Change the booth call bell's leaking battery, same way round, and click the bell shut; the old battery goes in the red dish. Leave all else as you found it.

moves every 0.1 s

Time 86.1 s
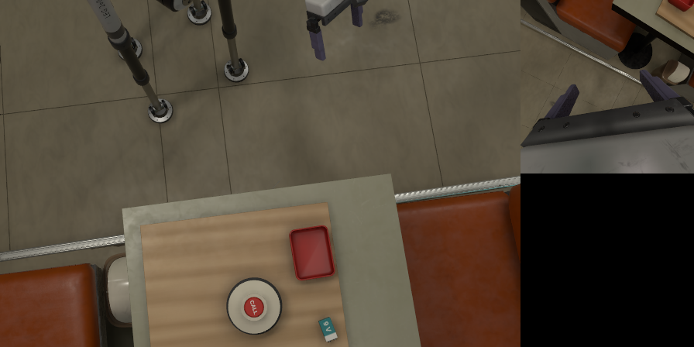C579 R541776376522586453432479430110e512775476

R500500500500500500470
R497501492500501499500
R493501479499502498500
R489502465499503497500
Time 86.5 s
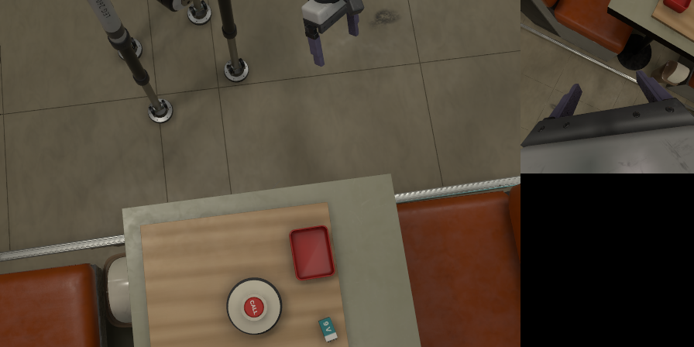C579 R539776370523585452430480431091e514774475

R486503455498504496500
R483503449498505495500
R483503448497505495500
R483503448497505495500
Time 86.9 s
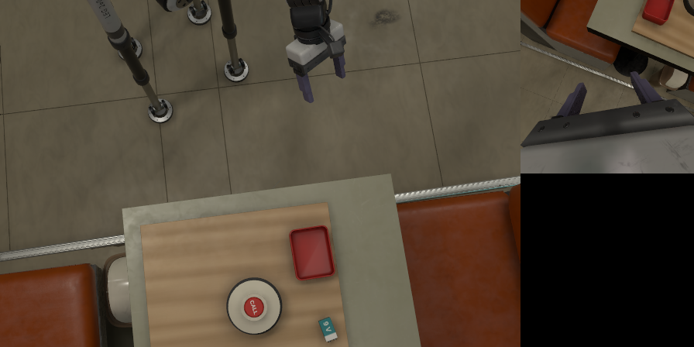C579 R533777351525582449425483436080e525768462

R483504448497505495500
R483503447497505495500
R483503447497505495500
R483503448497505495500
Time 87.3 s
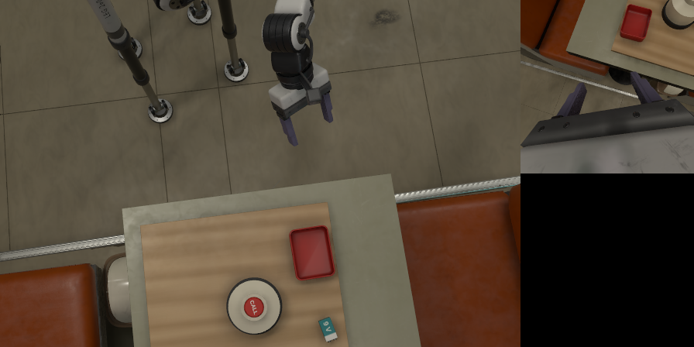C579 R526779328527579444419486442080e536760443

R483503448497504495500
R483502447496504495500
R483503447496505495500
R483503448496505496500
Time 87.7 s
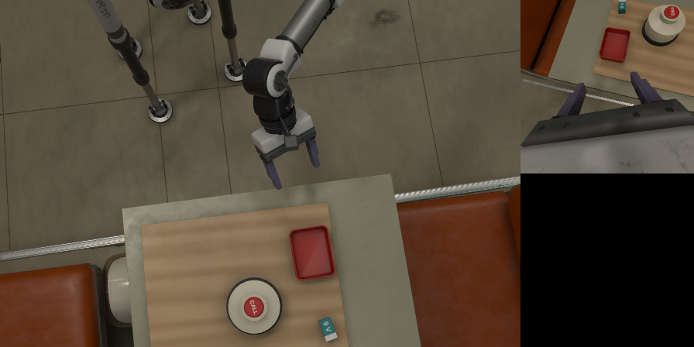C579 R518781303528573438414490449080e541755420

R483503448496505496500
R483503448497505495500
R483503447496505495500
R483502447496505496500
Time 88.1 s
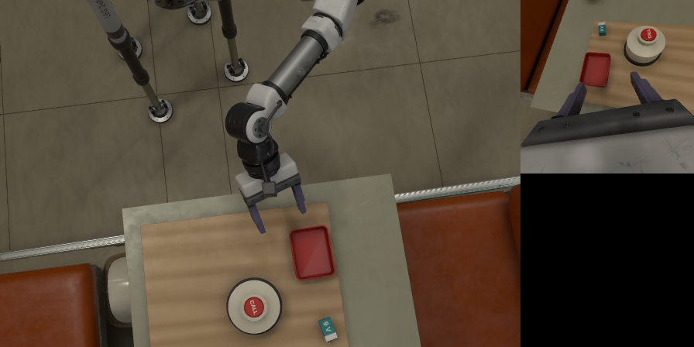C579 R510782280528568433410494456080e541753398

R484502447496505496500
R484503447496505496500
R483503448496504496500
R483503448496504496500
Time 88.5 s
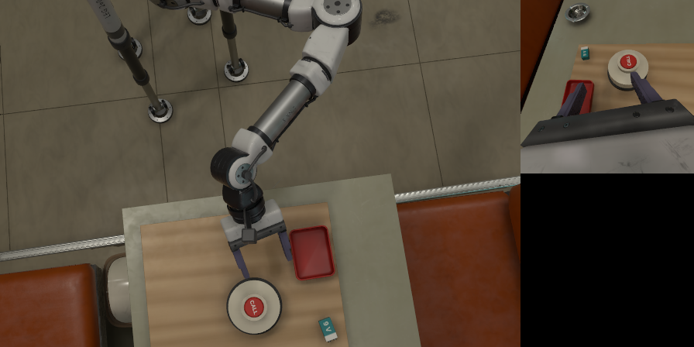C579 R503783258527563427407497463080e537754377

R483503448496505496500
R486503454496504496500
R489502464496503497500
R493502477497502498500
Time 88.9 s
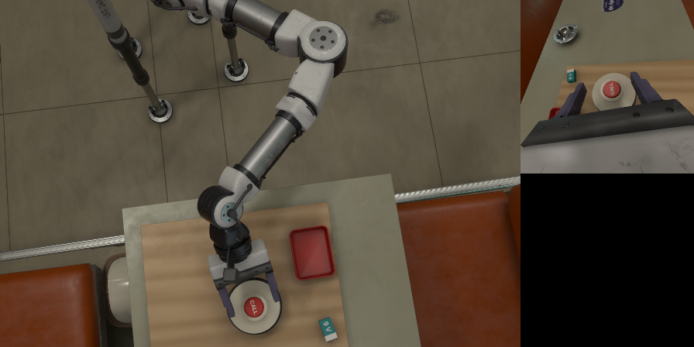C579 R497784240526558423405500468080e530756362

hold
R501500498
R502499500500500500500
R501500500
hold
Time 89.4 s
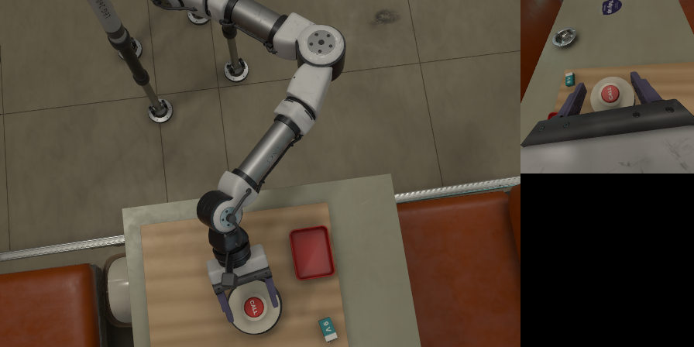C579 R497784238526558422405500469080e529757360

hold
R500502500500500500492
R501510500
R502519500
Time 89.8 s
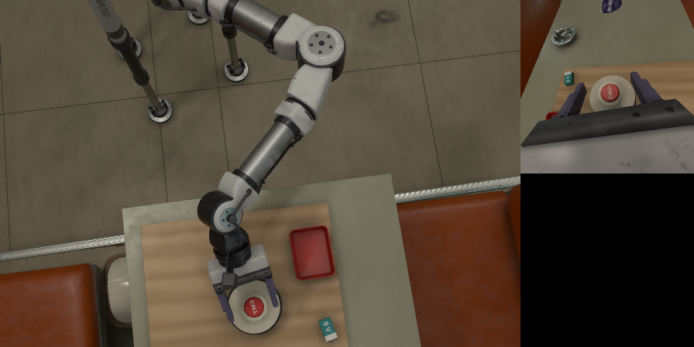C579 R497786238526558422405500469080e529758360

R502523500
R500522500
R499517501
R500512501
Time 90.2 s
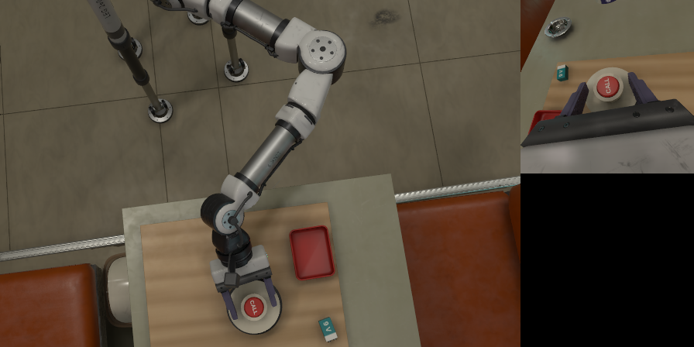C579 R497795239525558422405500469072e530763360

R500506500
hold
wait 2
R500500500500500500469
hold
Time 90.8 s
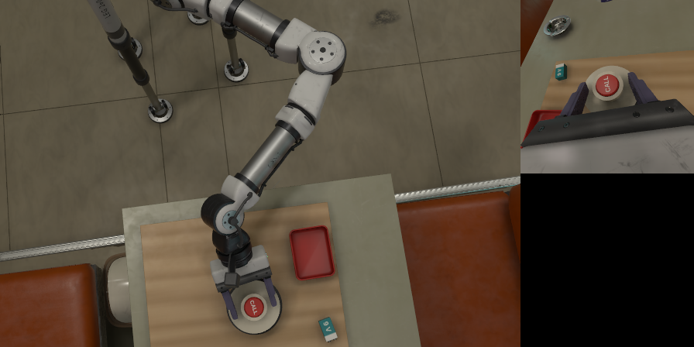C579 R497796238525558422405500469072e530764360

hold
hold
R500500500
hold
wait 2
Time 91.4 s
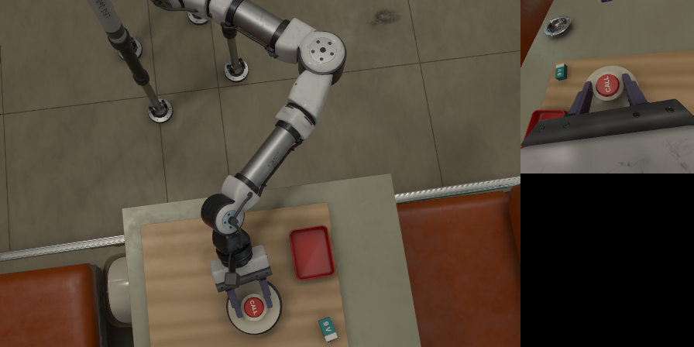C579 R497796238526558422405500469053e530764360

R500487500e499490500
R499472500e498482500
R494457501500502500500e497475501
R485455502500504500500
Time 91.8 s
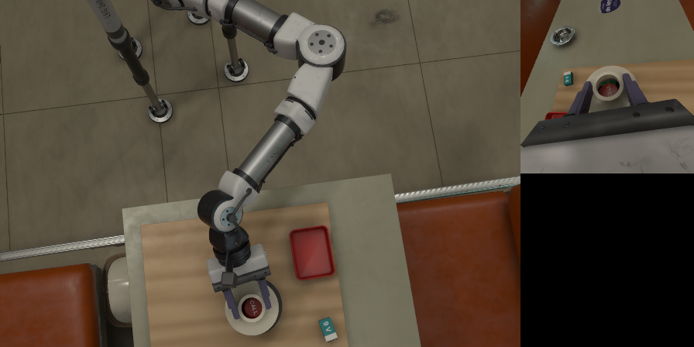C579 R496783239524558422404500471054e529758360

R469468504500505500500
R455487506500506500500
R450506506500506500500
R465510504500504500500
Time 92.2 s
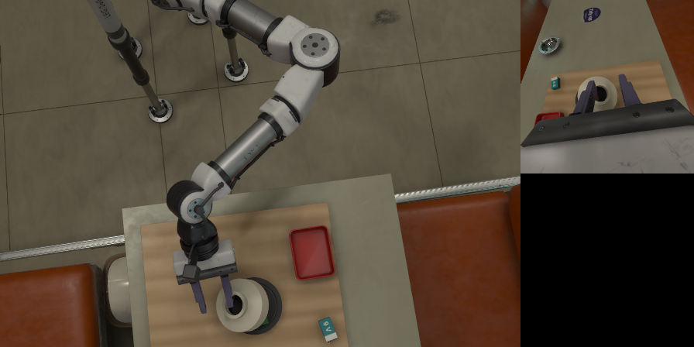C579 R477779241517558420402500479041e525753356

R486506502
hold
hold
R502502499501501497535
